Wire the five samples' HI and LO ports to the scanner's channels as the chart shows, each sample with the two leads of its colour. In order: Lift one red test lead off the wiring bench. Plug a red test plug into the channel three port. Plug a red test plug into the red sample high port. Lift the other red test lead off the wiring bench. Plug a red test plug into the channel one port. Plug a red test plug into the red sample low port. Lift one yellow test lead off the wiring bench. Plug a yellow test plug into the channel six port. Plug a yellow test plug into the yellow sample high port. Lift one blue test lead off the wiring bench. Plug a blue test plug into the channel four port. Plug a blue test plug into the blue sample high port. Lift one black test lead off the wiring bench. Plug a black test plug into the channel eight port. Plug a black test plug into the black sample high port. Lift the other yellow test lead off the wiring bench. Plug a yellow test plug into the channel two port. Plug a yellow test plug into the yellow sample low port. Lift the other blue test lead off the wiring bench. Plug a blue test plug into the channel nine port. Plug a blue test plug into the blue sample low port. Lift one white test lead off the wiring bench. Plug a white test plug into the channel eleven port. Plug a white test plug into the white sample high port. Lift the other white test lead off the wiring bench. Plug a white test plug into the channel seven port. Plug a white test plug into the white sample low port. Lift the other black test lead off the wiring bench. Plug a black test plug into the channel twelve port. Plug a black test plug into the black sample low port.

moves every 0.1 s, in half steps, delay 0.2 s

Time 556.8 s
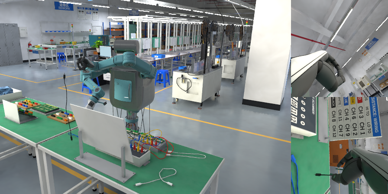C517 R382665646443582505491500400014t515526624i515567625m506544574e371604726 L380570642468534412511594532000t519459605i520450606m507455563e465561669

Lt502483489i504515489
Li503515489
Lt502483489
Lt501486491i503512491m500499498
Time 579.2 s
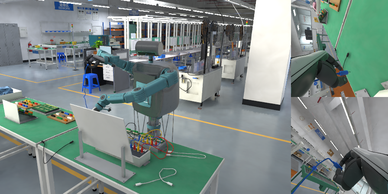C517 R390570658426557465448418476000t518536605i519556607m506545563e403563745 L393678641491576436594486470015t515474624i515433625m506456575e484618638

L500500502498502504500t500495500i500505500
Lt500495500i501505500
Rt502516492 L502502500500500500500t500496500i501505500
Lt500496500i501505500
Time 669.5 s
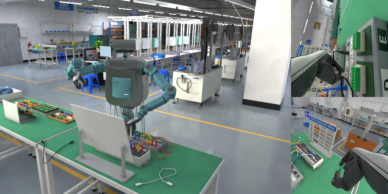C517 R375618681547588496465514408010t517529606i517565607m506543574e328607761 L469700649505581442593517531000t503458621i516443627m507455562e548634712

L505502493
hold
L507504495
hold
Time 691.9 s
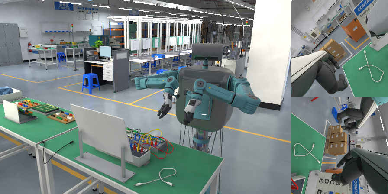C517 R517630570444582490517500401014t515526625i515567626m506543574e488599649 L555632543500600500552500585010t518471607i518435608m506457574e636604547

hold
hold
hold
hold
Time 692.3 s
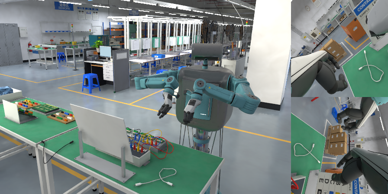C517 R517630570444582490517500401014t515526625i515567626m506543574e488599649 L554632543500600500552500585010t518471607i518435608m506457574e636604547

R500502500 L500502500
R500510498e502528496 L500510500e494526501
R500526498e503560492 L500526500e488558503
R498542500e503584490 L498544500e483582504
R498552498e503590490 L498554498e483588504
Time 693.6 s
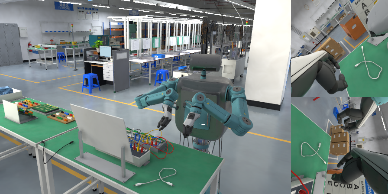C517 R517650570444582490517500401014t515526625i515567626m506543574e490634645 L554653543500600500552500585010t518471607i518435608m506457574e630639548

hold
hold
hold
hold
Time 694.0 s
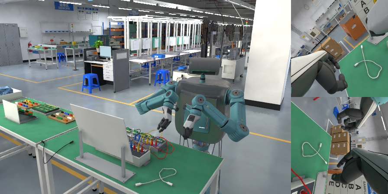C517 R517652570444582490517500401014t515526625i515567626m506543574e491642642 L555655543500600500552500585010t518471607i518435608m506457574e627646549

R481496490 L488526482e511496495
R462490481 L476550467e515498496
R452488478 L465572453e510512503
R452488478498498502500 L462582447e501522510
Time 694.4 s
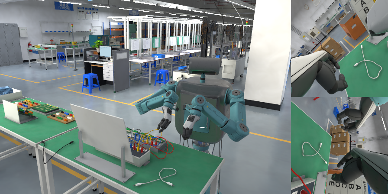C517 R516652569444582491517500401014t515526625i515567626m506543574e491641643 L554657542500600500552500585010t518471607i518435608m506457574e627646549

R452488478 L460588445e494526513
R456490481 L460590445e486530518
R471494488 L460592449500500502500e479532522
L462592451
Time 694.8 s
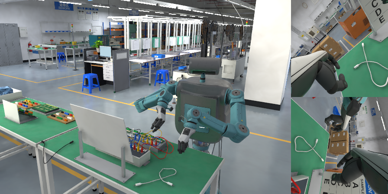C517 R506650565443582490518500402014t515526625i515567626m506543574e488639645 L546673531501600500552499585011t518471607i518435608m506457574e628649550

L465596455
L471596460
L481584475
L492562487
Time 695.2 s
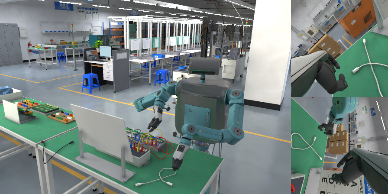C517 R502649563443582490518500402014t515526625i515567626m506543574e488638645 L538692521501600501552499586011t518471607i518435608m506457574e622655555

L497534496
hold
hold
hold
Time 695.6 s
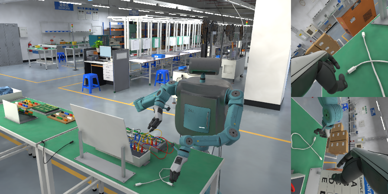C517 R502649563443582489518500402014t515526625i515567626m506543574e488638645 L536705517500600501552499585011t518471607i518435608m506457574e619658558

hold
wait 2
L485522506500510500500
L472542511500518500500
L477544509500516500500
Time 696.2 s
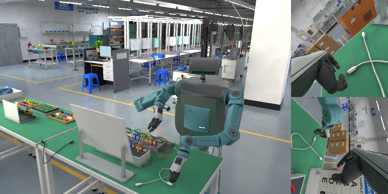C517 R502649563443582489518500402014t515526625i515567626m506543574e488638645 L535706517500600500553500585011t518471607i518435608m506457574e619658558

L492532503
L500522500
L500516500
L500510500
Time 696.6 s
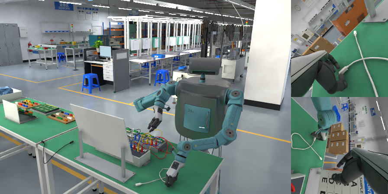C517 R502649563443582489518500402014t515526625i515567626m506543574e488638645 L532714519500600500560500580011t518471607i518435608m506457574e616659561

hold
hold
Lt500495500i500505500
hold
Li500505500
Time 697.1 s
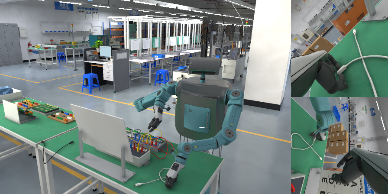C517 R502649563443582489518500402014t515526625i515567626m506543574e488638645 L532715519500600500560500580011t518471607i518435608m506457574e616660561

Lt500498500i501505500
Li501505500
Lt500500498i500503498
Lt501492494i501508494m500500497
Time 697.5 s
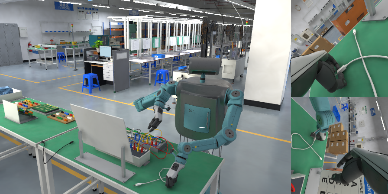C517 R502649563443582489518500402014t515526625i515567626m506543574e488638645 L532715519500600500560500580003t518467607i518441608m506457574e616660561

Lt502484491i503513491
L498496500t502484491i503514491m500500497
L498490500t502484492i503516491m500500497
L500482500m500500497
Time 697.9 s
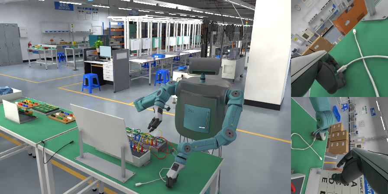C517 R502649563443582489518500402014t515526625i515567626m506543574e488638646 L532716519500600500560500580001t518466605i519443606m506457573e616660561

L502474500m500500497
L500460500m500500497e508484485
L500442500
L500422502498498502500i503516489m500500497
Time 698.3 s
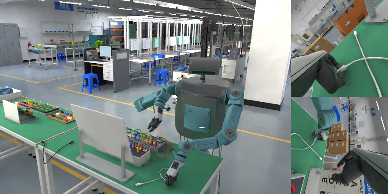C517 R502649563443582489518500402014t515526625i515567626m506543574e488638645 L532712519500600500560500580000t518464605i519443607m506457568e616659561

L500408504496496502500
L500398504494494503500
L499396506491492505500t503485492m500499498
L501396506491492505500
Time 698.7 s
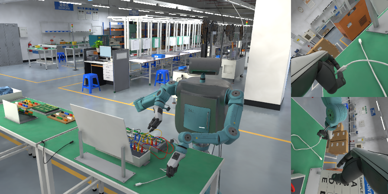C517 R502649563443582489518500402014t515526625i515567626m506543574e488638645 L532700519499600499559501581000t517464605i519443607m506457565e618655557

L501398508492492503500e492460483
L499396510492492503500e488456484
L499396510491492505500e485456488
L499396512491492505500
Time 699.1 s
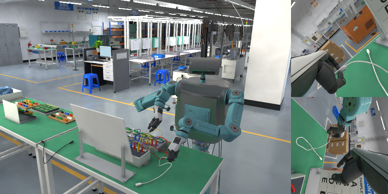C517 R502649563443582489518500402014t515526625i515567626m506543574e488638645 L532675520495600492554509584000t518464605i519443607m506456563e618648553

L499396510491492505500
L499398510491492505500
L497398510492492503500e476442497
L499396510492492503500e485422492
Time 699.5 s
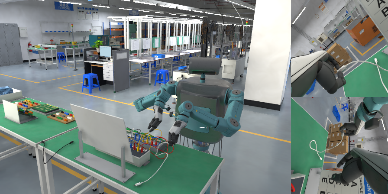C517 R502649563443582489518500402014t515526625i515567626m506543574e488638646 L531653522492599485548517586000t518464605i519443607m506456563e614639551

L499396510489492505500e497406488
L499396510489490507500e499400492
L499396510489490505500e498404502
L499396510489490505500e493412511
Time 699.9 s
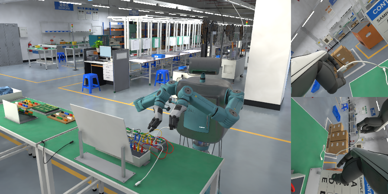C517 R502649563443582489518500402014t515526625i515567626m506543574e488638646 L531631524490597477542525587000t518464605i519443607m506456563e611623550

L501396510489490507500e490418517
L501408506491492507500e496424518
L500428502
L500444502490498503500
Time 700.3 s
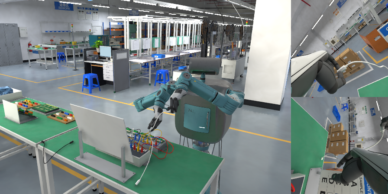C517 R502649563443582489518500402014t515526625i515567626m506543574e488638645 L531609526488594469534533588000t518464605i519443607m506456563e610604551

L502450504479500508500
L501452506468500512500
L502454504464500514500
R512502499 L502454504464500514500
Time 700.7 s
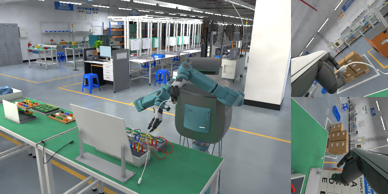C517 R502649563443582489518500402014t515526625i515567626m506543574e488638646 L531595526485591460531542585000t518464605i519443607m506456563e610596554

R530506502 L502450504466500514500
R547514492 L502448504466500512500e512484499
R556520471 L502442502466500512500t503485493i504517488m500499499e514476502
R562526453 L502444502471500511500e508482503
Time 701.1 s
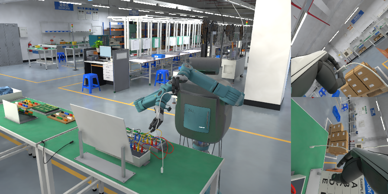C517 R504649563443582489518499402014t515526625i515567626m506543574e489639644 L531586527478578441527563573000t518464605i519443607m506456563e612594553

R565526449 L502452502479500509500e503484504
R564528455 L500468500487500505500e502488504
R567530462500500500500 L500484500494500501500
R571534466
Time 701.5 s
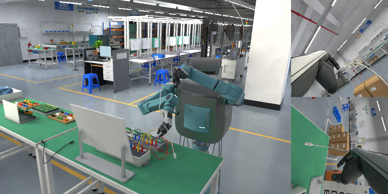C517 R518654555443582490517500402014t515526625i515567626m506543574e497640635 L531573527472560425520580556000t518464605i519444607m506455562e614590553

R570534468
R553532460
R523526444
R495518441 L500500500
